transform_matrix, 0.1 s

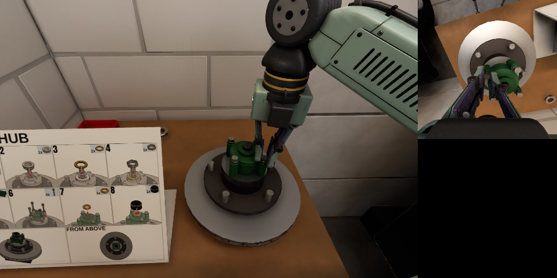R 534 -91 209, 0 0 -100, 15 99 0, 11. Base. Camera 241 6 490, 76 5 -65, 7 -100 0
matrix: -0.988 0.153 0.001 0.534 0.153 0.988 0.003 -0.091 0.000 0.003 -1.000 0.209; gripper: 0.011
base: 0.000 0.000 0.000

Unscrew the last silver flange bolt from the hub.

matrix: -0.938 -0.347 -0.001 0.534 -0.347 0.938 0.003 -0.092 0.000 0.003 -1.000 0.210; gripper: 0.007
